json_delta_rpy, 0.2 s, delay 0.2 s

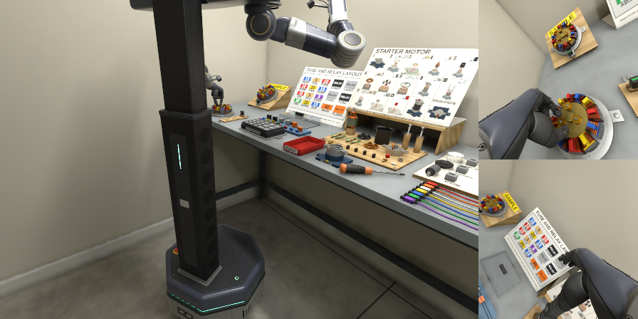R 462 -373 1237, 0 0 -100, 100 0 0, 96, tips 15 -12 123, 21 106 124, 4 106 125, -13 107 122, -28 104 102. L 482 262 924, 6 -1 -100, -100 7 -6, 11, tips 18 -28 124, 16 -64 125, 7 -44 67, -10 -42 58, -21 -40 53. Base. Camera -860 -659 1267, 79 46 -40, 50 -87 -1

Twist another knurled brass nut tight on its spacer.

{"left": {"position": {"x": 0.8, "y": 0.6, "z": -1.1}, "rotation": {"roll": 0.1, "pitch": 0.0, "yaw": 13.1}, "middle": {"middle_x": -1.0, "middle_y": 0.5, "middle_z": 0.5}, "ring": {"ring_x": 0.1, "ring_y": -0.2, "ring_z": 1.1}, "little": {"little_x": -0.4, "little_y": 0.1, "little_z": 1.1}}}
